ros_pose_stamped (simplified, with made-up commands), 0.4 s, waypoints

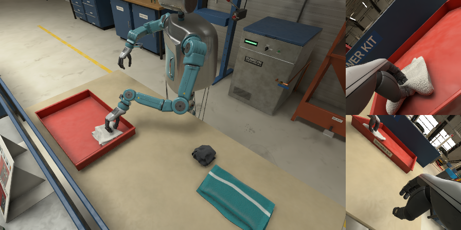R 402 -226 952, 0 0 -100, 90 43 0, 35, tips 15 22 124, 21 72 126, 4 72 125. L 561 309 858, 17 9 -98, -86 -47 -20, 10, tips 10 -35 123, 21 -58 124, 4 -63 125. Base. Camera 467 1161 1675, -22 -71 -67, -96 29 1
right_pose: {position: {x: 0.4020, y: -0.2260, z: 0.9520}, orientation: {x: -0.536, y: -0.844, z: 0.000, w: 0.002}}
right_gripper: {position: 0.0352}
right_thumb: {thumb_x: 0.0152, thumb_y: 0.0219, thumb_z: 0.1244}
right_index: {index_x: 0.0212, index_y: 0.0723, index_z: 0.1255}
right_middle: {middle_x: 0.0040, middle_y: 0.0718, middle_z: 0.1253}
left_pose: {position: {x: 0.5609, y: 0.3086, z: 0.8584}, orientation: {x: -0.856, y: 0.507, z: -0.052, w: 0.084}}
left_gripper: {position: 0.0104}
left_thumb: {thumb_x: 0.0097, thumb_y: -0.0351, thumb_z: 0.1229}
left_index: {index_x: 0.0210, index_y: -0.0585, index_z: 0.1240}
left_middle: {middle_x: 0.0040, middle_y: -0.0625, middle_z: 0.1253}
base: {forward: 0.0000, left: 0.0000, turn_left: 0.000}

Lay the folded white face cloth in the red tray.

right_gripper: {position: 0.0356}
right_thumb: {thumb_x: 0.0152, thumb_y: 0.0220, thumb_z: 0.1244}
right_index: {index_x: 0.0211, index_y: 0.0719, index_z: 0.1258}
right_middle: {middle_x: 0.0040, middle_y: 0.0720, middle_z: 0.1254}
left_pose: {position: {x: 0.5519, y: 0.3038, z: 0.8513}, orientation: {x: -0.858, y: 0.506, z: -0.046, w: 0.075}}
left_gripper: {position: 0.0000}
left_thumb: {thumb_x: 0.0169, thumb_y: -0.0499, thumb_z: 0.1180}
left_index: {index_x: 0.0203, index_y: -0.0501, index_z: 0.1209}
left_middle: {middle_x: 0.0042, middle_y: -0.0561, middle_z: 0.1231}
